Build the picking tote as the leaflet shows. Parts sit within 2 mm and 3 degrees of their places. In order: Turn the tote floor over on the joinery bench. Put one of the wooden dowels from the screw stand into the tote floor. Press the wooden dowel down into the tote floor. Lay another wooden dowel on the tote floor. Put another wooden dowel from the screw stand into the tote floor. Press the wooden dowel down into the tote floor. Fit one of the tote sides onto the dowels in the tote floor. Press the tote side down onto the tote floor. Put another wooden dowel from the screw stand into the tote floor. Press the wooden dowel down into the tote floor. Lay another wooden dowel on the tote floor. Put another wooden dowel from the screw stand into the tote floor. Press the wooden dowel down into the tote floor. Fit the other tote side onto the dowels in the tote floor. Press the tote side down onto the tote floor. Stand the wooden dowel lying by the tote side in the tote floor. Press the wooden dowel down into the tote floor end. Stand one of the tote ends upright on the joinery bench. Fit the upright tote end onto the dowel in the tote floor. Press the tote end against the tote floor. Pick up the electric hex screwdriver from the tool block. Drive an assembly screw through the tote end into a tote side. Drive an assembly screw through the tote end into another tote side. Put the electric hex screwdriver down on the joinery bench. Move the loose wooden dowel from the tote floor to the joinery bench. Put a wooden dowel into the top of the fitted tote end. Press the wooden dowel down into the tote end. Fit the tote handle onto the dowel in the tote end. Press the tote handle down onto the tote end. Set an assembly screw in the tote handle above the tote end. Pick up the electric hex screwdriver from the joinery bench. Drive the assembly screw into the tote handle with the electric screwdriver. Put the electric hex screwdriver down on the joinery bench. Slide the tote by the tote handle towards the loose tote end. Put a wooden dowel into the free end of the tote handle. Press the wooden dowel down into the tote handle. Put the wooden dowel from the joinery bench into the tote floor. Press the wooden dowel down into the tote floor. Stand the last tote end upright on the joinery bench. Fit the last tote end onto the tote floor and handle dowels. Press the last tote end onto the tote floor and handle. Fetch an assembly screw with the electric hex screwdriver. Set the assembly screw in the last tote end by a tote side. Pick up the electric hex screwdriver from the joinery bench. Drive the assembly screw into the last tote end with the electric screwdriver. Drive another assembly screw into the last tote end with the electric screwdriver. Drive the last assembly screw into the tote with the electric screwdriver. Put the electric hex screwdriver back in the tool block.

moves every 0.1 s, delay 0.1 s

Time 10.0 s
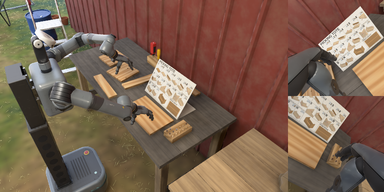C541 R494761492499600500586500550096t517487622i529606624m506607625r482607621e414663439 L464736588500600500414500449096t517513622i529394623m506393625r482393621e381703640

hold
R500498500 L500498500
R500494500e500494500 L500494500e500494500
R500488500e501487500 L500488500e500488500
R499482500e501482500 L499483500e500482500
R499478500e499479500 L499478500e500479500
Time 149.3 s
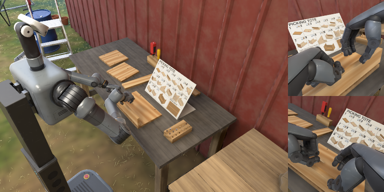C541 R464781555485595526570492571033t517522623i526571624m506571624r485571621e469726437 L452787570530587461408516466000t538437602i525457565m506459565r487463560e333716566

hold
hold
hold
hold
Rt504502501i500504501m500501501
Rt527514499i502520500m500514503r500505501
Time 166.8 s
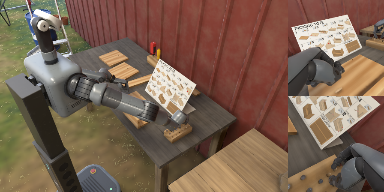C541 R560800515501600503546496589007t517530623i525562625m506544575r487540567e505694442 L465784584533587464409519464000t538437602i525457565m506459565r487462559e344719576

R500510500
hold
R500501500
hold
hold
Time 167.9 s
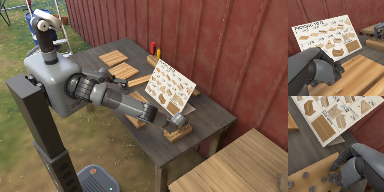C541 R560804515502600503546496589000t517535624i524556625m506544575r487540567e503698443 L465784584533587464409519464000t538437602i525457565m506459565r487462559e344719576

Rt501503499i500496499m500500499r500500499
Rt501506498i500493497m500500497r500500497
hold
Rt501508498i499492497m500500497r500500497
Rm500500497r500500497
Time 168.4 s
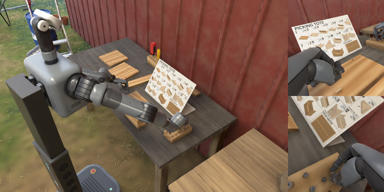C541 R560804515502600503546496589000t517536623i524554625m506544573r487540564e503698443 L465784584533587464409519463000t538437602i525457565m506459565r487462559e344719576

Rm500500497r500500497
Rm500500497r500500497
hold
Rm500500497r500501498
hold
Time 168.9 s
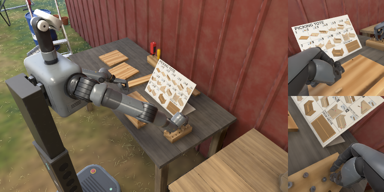C541 R560804515502600503546496589000t516536623i524554625m506544568r487540559e503698443 L465784584533587464409519464000t538437602i525457565m506459565r487462559e344719576

hold
R500496500m500501498r500501499
R500491500
R500489500
R500488500
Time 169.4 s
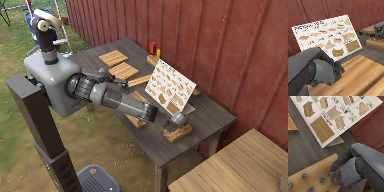C541 R560801515502600503546496589000t516536623i524554625m506545565r487542558e504696442 L465784584533587464409519464000t538437602i525457565m506459565r487462559e344719576

R500486499
R500485500
R500490500
R499497500
hold
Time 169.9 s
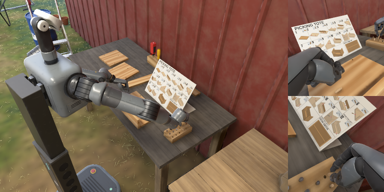C541 R560795514502600503546496589000t516536623i524554625m506545565r487542558e506690440 L465784584533587464409519464000t538437602i525457565m506459565r487462559e344719576

hold
R500507500
R500512500
R500511500
R500506500
R500503500
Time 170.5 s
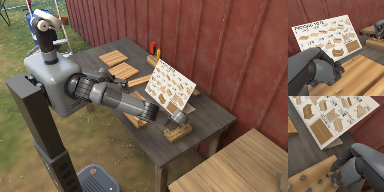C541 R560799515501600503546496589000t516536623i524554625m506545565r487542558e505693441 L465784584533587464409519464000t538437602i525457565m506459565r487462559e344719576

R500503500
R500503500t503507498
R500503500
R500502500
hold
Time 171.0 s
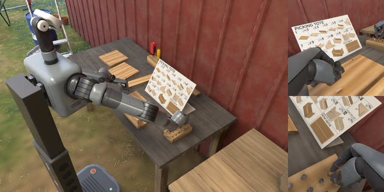C541 R560801515502600503546496589000t516536623i524554625m506545565r487542558e504695442 L465784584533587464409519464000t538437602i525457565m506459565r487462559e344719576

hold
hold
hold
R500502500
R500504500
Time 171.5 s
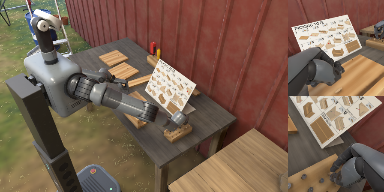C541 R560801515502600503546496589000t516536623i524554625m506545565r487542558e504695442 L465784584533587464409519464000t538437602i525457565m506459565r487462559e344719576

R500505500
R500505500t502505499i499494498
Rt501502500i500498500
Rt500499500i500501500
Rt500499500
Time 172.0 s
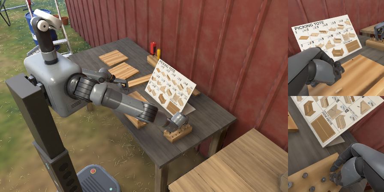C541 R560803515501600503546496589000t516536624i524554625m506545565r487542558e504697443 L465784584533587464409519464000t538437602i525457565m506459565r487462559e344719576

Rt500498499i500502499
Rt500498500i500502500
Rt500494500i501507500m500500502r500500501
Rt501496500m500499505r500499505
Rm500499507r500499505
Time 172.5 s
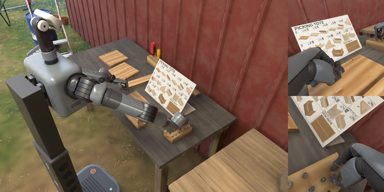C541 R560803515502600503546496589003t516532624i524558625m506545565r487542558e504697443 L465784584533587464409519464000t538437602i525457565m506459565r487462559e344719576

Rm500499507r500499505
Rr500499504
Rm500500503
Rr500500502
hold
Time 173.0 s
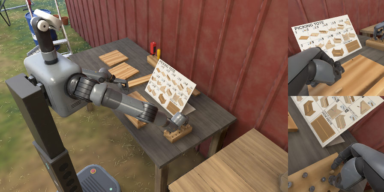C541 R560803515502600503546496589007t517530623i525563625m506544574r487540566e504697443 L465784584533587464409519464000t538437602i525457565m506459565r487462559e344719576

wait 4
R500496499
R501491498
R502489498
R501489498
R502489498
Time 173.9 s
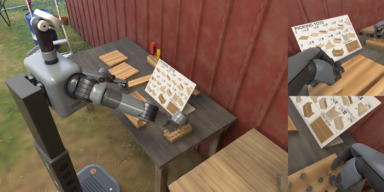C541 R561800514502600503546496589007t517530623i525563625m506544575r487540566e505695442 L465784584533587464409519464000t538437602i525457565m506459565r487462559e344719576

R502490499
R501494499
hold
hold
hold
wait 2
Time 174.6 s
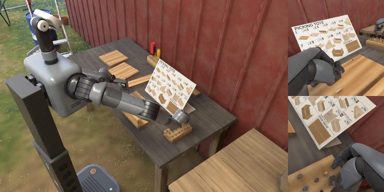C541 R561796513502600503546496589007t517530623i525563625m506544575r487540566e506691440 L465784584533587464409519464000t538437602i525457565m506459565r487462559e344719576

hold
R498505502
R496510504
R497511504
R499509502
R500508501
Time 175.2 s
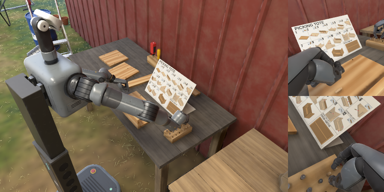C541 R560800515501600503546496589007t517530623i525563625m506544575r487540566e505694442 L465784584533587464409519464000t538437602i525457565m506459565r487462559e344719576

R500508500
R500508499
R499507500
R500504500
hold
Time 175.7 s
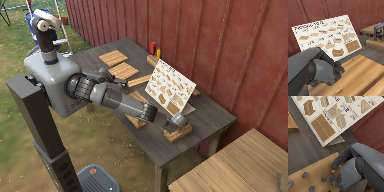C541 R560804515501600503546496589007t517530623i525563625m506544575r487540566e503698444 L465784584533587464409519464000t538437602i525457565m506459565r487462559e344719576

hold
R500500500
R500499500
Rt499500501
hold
R500499500t500502500i500496500
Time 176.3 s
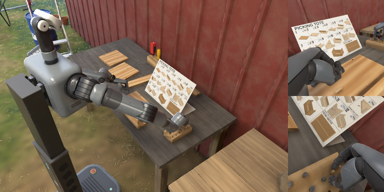C541 R560804515502600503546496589007t517530624i525563625m506544575r487540566e503698444 L465784584533587464409519464000t538437602i525457565m506459565r487462559e344719576

Rt500507500i499494500
Ri499494500
Rt500506500i499493500
Rt500506500i499493500
Rt501503499i500496499
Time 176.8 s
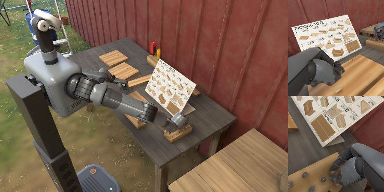C541 R560804515502600503546496589000t516536624i524556626m506544575r487540566e504698444 L465784584533587464409519464000t538437602i525457565m506459565r487462559e344719576

Rt501507497i499493496m500500498r500500499
Rt502508497m500500497r500500497
Rm500500497
R500500500t502507498m500500497r500500497
Rm500500497r500500497
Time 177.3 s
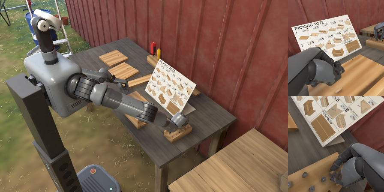C541 R560804515502600503546496589000t516537624i524555625m506544572r487540564e504698444 L465784584533587464409519464000t538437602i525457565m506459565r487462559e344719576

Rt502505498m500500497
Rt502504499i500495499m500500497r500501498
hold
hold
Rm500500501
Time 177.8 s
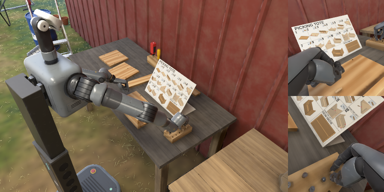C541 R560804515502600503546496589000t516537624i524555625m506544567r487541560e504698444 L465784584533587464409519464000t538437602i525457565m506459565r487462559e344719576

R500499500
R500495500
R500491500
R500490500
R500489499
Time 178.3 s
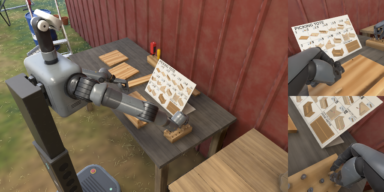C541 R561801515502600503546496589000t516537624i524555625m506544568r487541560e504696443 L465784584533587464409519464000t538437602i525457565m506459565r487462559e344719576

R499486500
R500484500
R500490500
R499497500500500501500
R500500500
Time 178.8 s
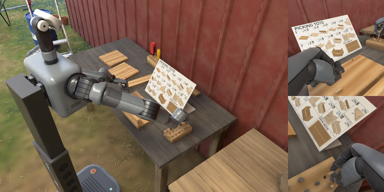C541 R560795515501600503546496589000t516537624i524555625m506544568r487541560e506690440 L465784584533587464409519464000t538437602i525457565m506459565r487462559e344719576

hold
R498499503
R486494518500502499500
R474489534499505499500
R467487542499506499500
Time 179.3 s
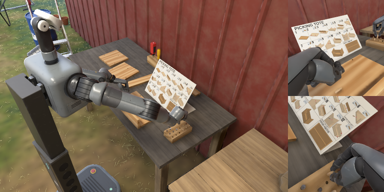C541 R556794520501600503548496588000t516537624i524555625m506544568r487541560e506690440 L465784584533587464409519464000t538437602i525457565m506459565r487462559e344719576

R467488544500506499500e501502512
R468494543500506499500i500494498r500500501
R469499543499505499500t502506498r500500501
R469506542499505500500i499493497m500500499r500500499
R469512541500506500500
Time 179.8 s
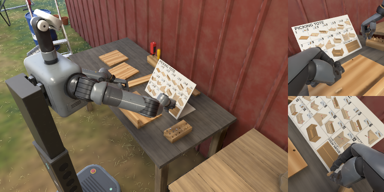C541 R539790544503600502557497582000t516537623i524555625m506544568r487541561e506692448 L465784584533587464409519464000t538437602i525457565m506459565r487462559e344719576

R469518540500506499500m500500498e487525534
R469522540499505499500
R469524541499505499500t502506499i499494498
R471523538500505499500
R483514522500503499500t502507498i499493497r500501499
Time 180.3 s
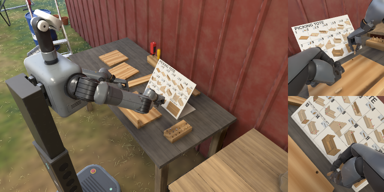C541 R522801566504600500565497576000t516537624i524555625m506544566r487541560e497706468 L465784584533587464409519463000t538437602i525457565m506459565r487462559e344719576

Rm500501499
R501499499t502506499i499494498
Rt502504499i500496498m500500501 L501499499
R500500500r500499501
Rm500499502r500499502
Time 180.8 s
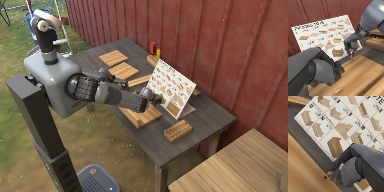C541 R519803569505600500567497574000t516537624i524556625m506544567r487542559e492710474 L465783584533587464409519464000t538437602i525457565m506459565r487462559e344719576

R499501500499500500500
R500503499497500499500
R501505498496500499500
R500506497495500500500
R500504498496500500500
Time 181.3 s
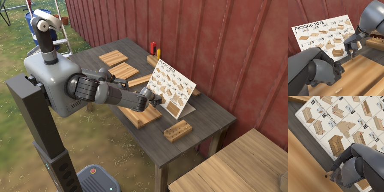C541 R519805568506600495567500574000t517537624i524556624m506544568r487541561e492710475 L465783584533587464409519464000t538437602i525457565m506459565r487462559e344719576

hold
R500501500
R500504500
R500506500
R500506500
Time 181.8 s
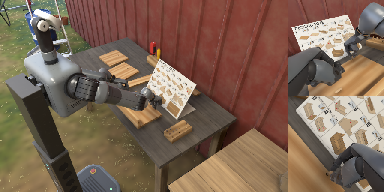C541 R519807568506600493567502574000t517537624i524556624m506544568r487541561e490710477 L465783584533587464409519464000t538437602i525457565m506459565r487462559e344719576

R500504500
R499503499
hold
Rt501505499i499495499m500500501
Ri499494499
Rt501503499i500497499m500501500
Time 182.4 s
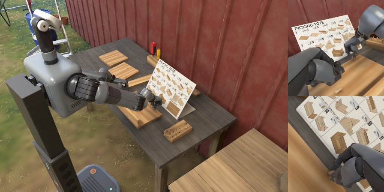C541 R519808568506600493567501574000t517537624i524556625m506544568r487541561e489711478 L465783584533587464409519464000t538437602i525457565m506459565r487462559e344719576

Rt500499500i500500499m500500499
Ri500501499
Rt500498500i500501500
Rt500497500i500502500
Rt500496500i500502500
Rt500495500i500505500m500500503r500499502
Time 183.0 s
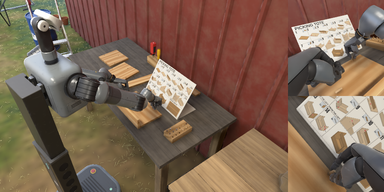C541 R519809568506600493567502574000t516535624i525558625m506544567r487541561e489711478 L465783584533587464409519464000t538437602i525457565m506459565r487462559e344719576

Rm500500505r500499504
Rm500500506r500499505
hold
R500496500t501499500r500500502
R500490500m500500501e507492498
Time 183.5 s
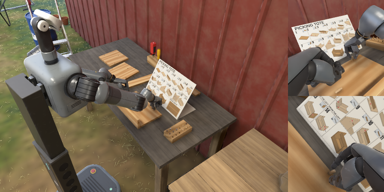C541 R519809568506600493567502574007t516530624i525563625m506543574r487540566e489711478 L465783584533587464409519464000t538437602i525457565m506459565r487462559e344719576

R502488503502499500500e508491497
R504490506504497502500
R504495508505496503500
R505498508506496503500
R503502505504497503500
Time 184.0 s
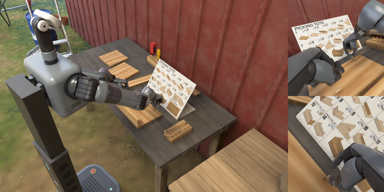C541 R520804571504600498564499577007t517530623i525563625m506543574r487540566e492708477 L465783584533587464409519464000t538437602i525457565m506459565r487462559e344719576

R502506502502498501500
R500508501
R499510499500500500500
R500513499
R501515499
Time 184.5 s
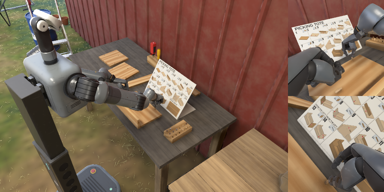C541 R521806572501600502562498579007t516530623i525563625m506543574r487540566e489710478 L464783584533587464409520464000t538437602i525457565m506459565r487462559e344719576

R500515499
R500515499
R501515499
Rt502500501
hold
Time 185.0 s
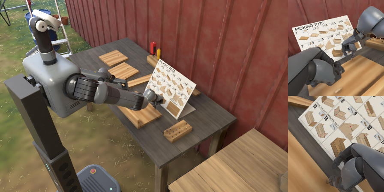C541 R521807572501600502561498579007t516530623i525563625m506543574r487540566e488711479 L464783583533587464409520464000t538437602i525457565m506459565r487462559e344719576

hold
hold
R501505499t503500501
R501495499
R501483501
R500473500
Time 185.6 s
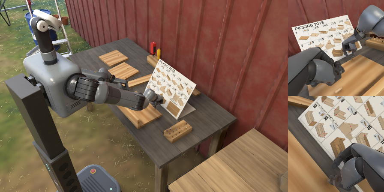C541 R521807572501600501562499579007t518530624i525563625m506543574r487540566e490710478 L465784584533587464409519463000t538437602i525457565m506459565r487462559e344719576

R499479499t499500500e512487494
hold
hold
hold
Rt499500500
